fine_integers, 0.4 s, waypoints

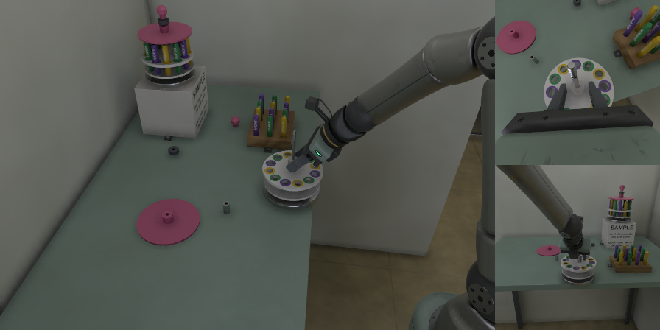R 403 -370 100, 62 -17 -77, -26 -96 0, 42. Base. Camera 378 486 767, 13 -77 -62, -99 -15 -2
40305,-36980,10003,28458,-3812,10318,4212,0,0,0

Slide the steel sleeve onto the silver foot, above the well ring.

37139,-33824,15472,28461,-3812,10296,3694,-6,-1,0
